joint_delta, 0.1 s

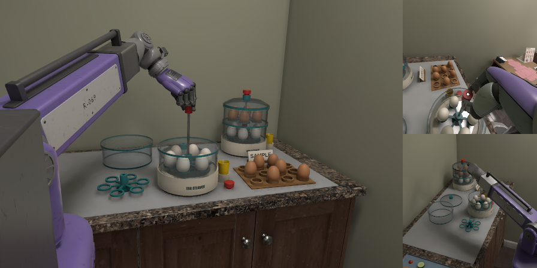R joints 28 106 86 -42 -95 107, 515 -403 263, 27 -28 -92, -71 -70 0, 2, tips 15 32 121, 15 65 123, 7 33 70, -8 29 64, -17 31 57. Torso joints 698. Base. Camera -388 -167 440, 92 -29 -27, -29 -96 3

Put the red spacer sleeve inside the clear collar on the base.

R499500500500499501498t501509497i501491498m500500500r500500499l501500501
